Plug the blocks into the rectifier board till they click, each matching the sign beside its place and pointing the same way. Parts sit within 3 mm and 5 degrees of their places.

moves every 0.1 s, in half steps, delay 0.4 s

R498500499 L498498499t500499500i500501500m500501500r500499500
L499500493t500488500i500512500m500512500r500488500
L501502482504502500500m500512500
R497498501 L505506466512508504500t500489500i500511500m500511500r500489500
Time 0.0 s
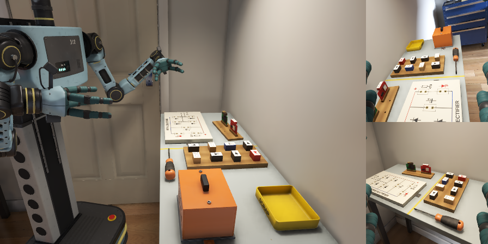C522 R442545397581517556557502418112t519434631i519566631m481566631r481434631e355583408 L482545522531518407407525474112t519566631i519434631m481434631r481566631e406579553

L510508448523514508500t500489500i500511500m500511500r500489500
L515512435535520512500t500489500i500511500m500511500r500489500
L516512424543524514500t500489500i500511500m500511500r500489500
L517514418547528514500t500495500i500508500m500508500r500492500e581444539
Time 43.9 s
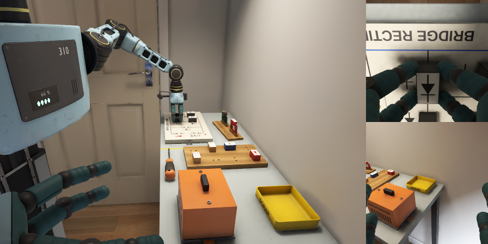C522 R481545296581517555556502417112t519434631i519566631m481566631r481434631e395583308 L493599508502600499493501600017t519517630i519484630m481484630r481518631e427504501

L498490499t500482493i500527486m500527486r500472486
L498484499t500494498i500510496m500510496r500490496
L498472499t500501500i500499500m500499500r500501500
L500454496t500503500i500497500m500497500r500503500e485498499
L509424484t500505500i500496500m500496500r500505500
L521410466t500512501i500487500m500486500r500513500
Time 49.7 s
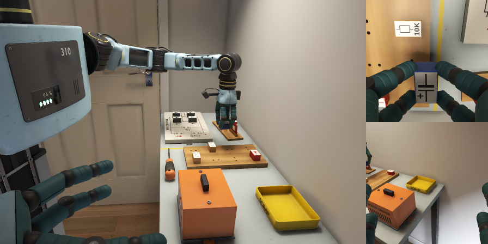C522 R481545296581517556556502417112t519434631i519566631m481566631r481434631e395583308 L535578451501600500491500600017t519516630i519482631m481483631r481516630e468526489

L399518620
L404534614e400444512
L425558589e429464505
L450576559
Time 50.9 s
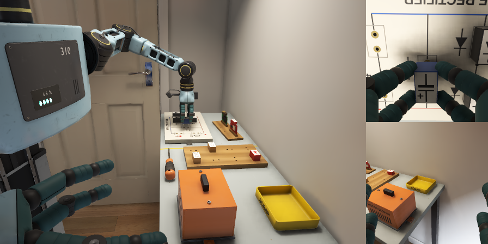C522 R481545296581517555556502417112t519434631i519566631m481566631r481434631e395583308 L504593491500600500492500600017t519516630i519482631m481483631r481516630e434508501

hold
L499498497
Lt500478490m500535478
L499498497
L499498497
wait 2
L497502501497502496500
L498508504496504495500
L498512504
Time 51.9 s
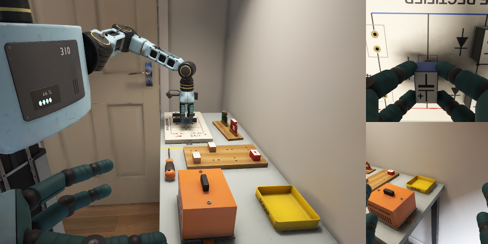C522 R481545296581517555556502417112t519434631i519566631m481566631r481434631e395583308 L504593491500600500492500600017t519516630i519482631m481483631r481516630e435508501

L497514501
L496518498
L497522496
L499516497
hold
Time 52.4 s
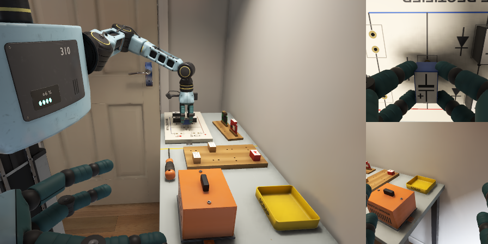C522 R481544296581517555556502417112t519434631i519566631m481566631r481434631e395583308 L504594491502600498494502600017t519516630i519482631m481483631r481516630e434508501

hold
hold
L498510499
L498520499
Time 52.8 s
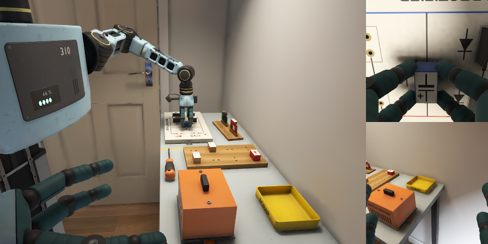C522 R481544296581517555556502417112t519434631i519566631m481566631r481434631e395583308 L504598491501600498494502600017t519516630i519482631m481483631r481516630e435508501

L498526499
L498532499
L498532499t500477489m500534480
L498528499
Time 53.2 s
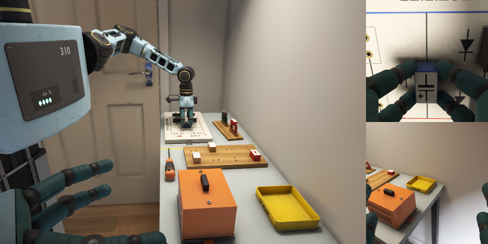C522 R481544296581517555556502417112t519434631i519566631m481566631r481434631e395583308 L504598491502600498494502600017t519516630i519483630m481483631r481516630e436509501

L498518499
L498506499
L498498499
L498494499
L498492499
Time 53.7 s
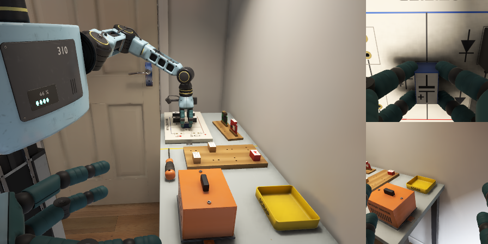C522 R480545296581517556556502417112t519434631i519566631m481566631r481434631e395583308 L504599491502600499494501600017t519516630i519483630m481483630r481517630e436509501

hold
hold
L499490497t500482492i500528486m500527486r500473486
L499486497t500494498i500510497m500510497r500490497
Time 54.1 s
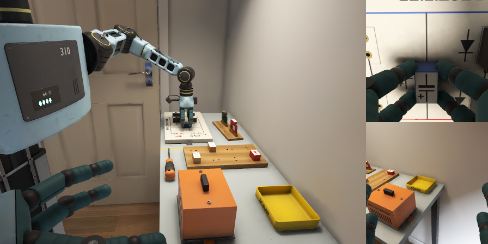C522 R481545296581517555556502417112t519434631i519566631m481566631r481434631e395583308 L504598491501600498494502600017t519516630i519483630m481483631r481517630e436508501

L499474497t500501500i500499500m500499500r500501500
L498456495500502500500t500503500i500497500m500497500r500503500
L500428484500510500500t500505499i500496499m500496499r500505499
L500412466500522500500t500513501i500488500m500487500r500513500
L505416432500544500500
L508432400500566500500
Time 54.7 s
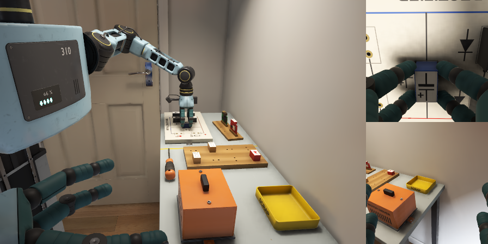C522 R481544297581517555556502417112t519434631i519566631m481566631r481434631e395583308 L504597491502600498494502600021t519518630i519480631m481481631r481519631e435507501

L511456374502580501500t500504500
L513472362502586501500
L513484357502586501500
L513492357499588502500i500499500
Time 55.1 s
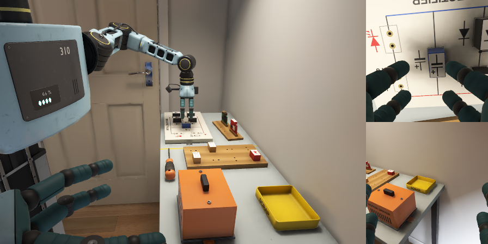C522 R481544296581517555556502417112t519434631i519566631m481566631r481434631e395583308 L505582484502600498511502599043t519530631i519471631m481471631r481529631e433506501

L513498357500586500500
L513504357500586500500
L513510357500586500500e603564456
L511520361500584500500
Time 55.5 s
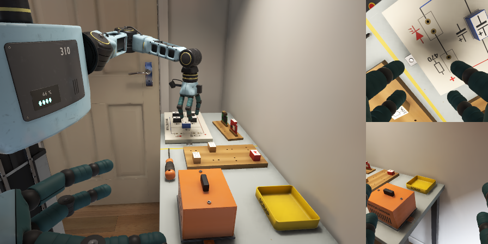C522 R481545296581517555556502417112t519434631i519566631m481566631r481434631e395583308 L507578460500600499558500581047t519532631i519469631m481468631r481531631e445513500

L510536376501574498500
L506550396499558497500
L504554434498536499500
L499546468
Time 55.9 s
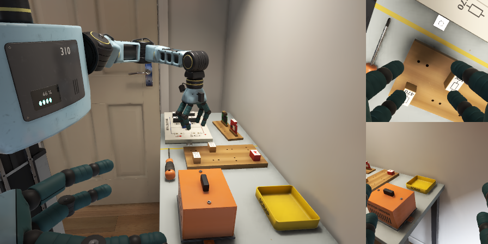C522 R481545296581517555556502417112t519434631i519566631m481566631r481434631e395583308 L510579436499600500591501541048t519532631i519468631m481468631r481531631e463524492

L499530490
hold
hold
hold
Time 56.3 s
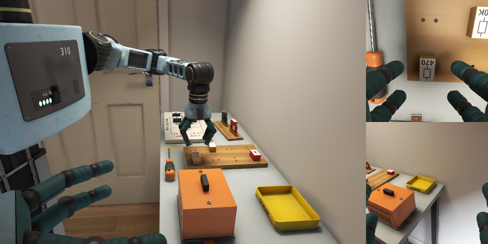C522 R481545296581517555556502417112t519434631i519566631m481566631r481434631e395583308 L511587419499600501600500509048t519532631i519468631m481468631r481531631e472532484

hold
hold
hold
L498500504
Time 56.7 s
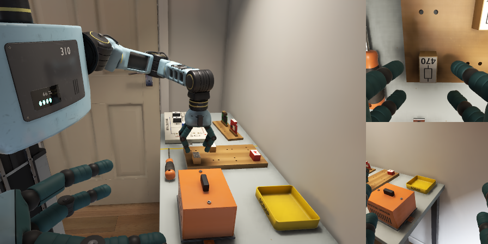C522 R481545296581517555556502417112t519434631i519566631m481566631r481434631e395583308 L511590418500600500600500509048t519532631i519468631m481468631r481531631e472533484

hold
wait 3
L498506499t500495500i500505500m500505500r500495500
L498516499
L498532499t500495500i500505500m500505500r500495500
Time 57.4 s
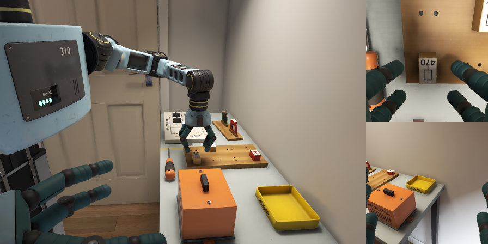C522 R481545296581517555556502417112t519434631i519566631m481566631r481434631e395583308 L511590419500600500600500509048t519532631i519468631m481468631r481531631e472532484

L497542501501500498500t500495500i500505500m500505500r500495500
L497540501t500495500i500505500m500505500r500495500
L497530501t500495500i500505500m500505500r500495500
L498516499t500495500i500505500m500505500r500495500
Lt500495500i500505500m500505500r500495500
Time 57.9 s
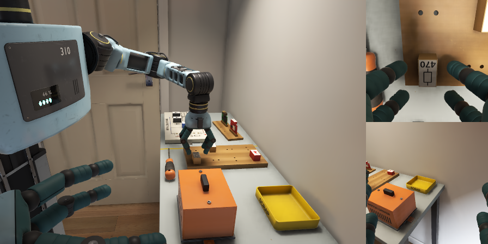C522 R481545296581517555556502417112t519434631i519566631m481566631r481434631e395583308 L511593419500600500600500509038t519527631i519473631m481473631r481527631e471534484

L498502499t500495500i500505500m500505500r500495500
Lt500495500i500505500m500505500r500495500
Lt499500500i500501500m500501500r500499500
L497498501t500491497i500514495m500515495r500486495
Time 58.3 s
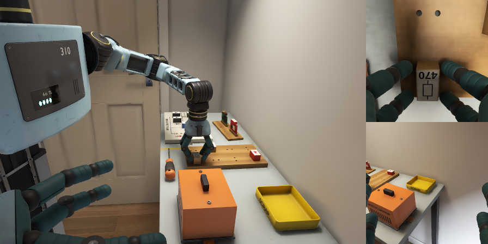C522 R481545296581517555556502417112t519434631i519566631m481566631r481434631e395583308 L511598419500600500600500509026t519521631i519479631m481479631r481521631e471535483

L497488501t500482492i500528487m500528486r500473487
L498476499t500475487i500536479m500536478r500464479
L498452499t500477488
L498434504500496500500
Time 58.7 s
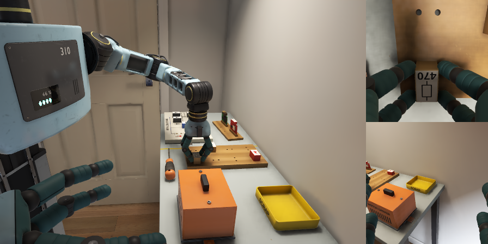C522 R481545296581517555556502417112t519434631i519566631m481566631r481434631e395583308 L511599419500600500600500509020t519518631i519482631m481482631r481518631e471535483

L499414522500478500500
L501408544500458500500
L503420570500438500500
L504442590500424500500
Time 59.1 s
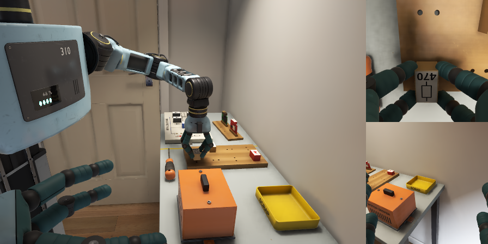C522 R481545296581517555556502417112t519434631i519566631m481566631r481434631e395583308 L511592419501600500600499510017t519516630i519483631m481483631r481517631e471533484

L503464604499418502500
L505478609499416502500
L504490611500416500500
L504496611502414501500
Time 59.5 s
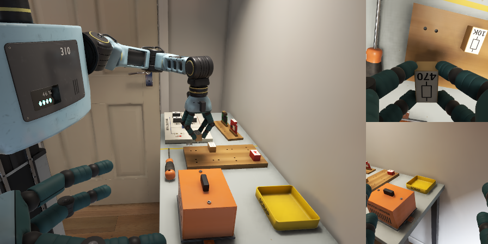C522 R481545296581517556556502417112t519434631i519566631m481566631r481434631e395583308 L512578429501600500591499540017t519516630i519483631m481483631r481517631e465526490

L504502611502416501500
L505508609500416500500
L503520608500416500500
L502534601501418498500
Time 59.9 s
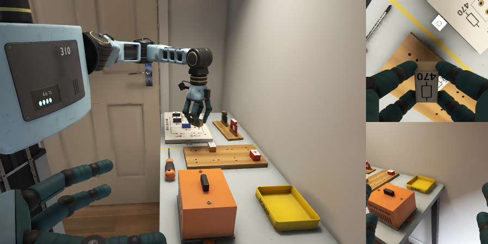C522 R481545296581517556556502417112t519434631i519566631m481566631r481434631e395583308 L513576448500600500560500580017t519516630i519483631m481483631r481517631e454519497

L501558582503434499500
L501576557503454499500
L499572531502476501500
L500554513
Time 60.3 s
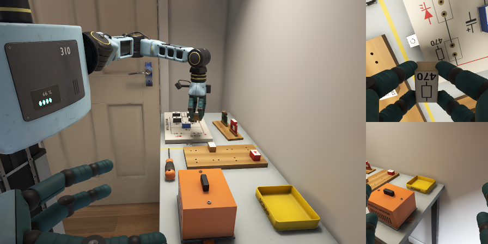C522 R481545296581517556556502417112t519434631i519566631m481566631r481434631e395583308 L514579467500600499513501599017t519516630i519483631m481483631r481517631e445513500

L499530502
hold
hold
hold
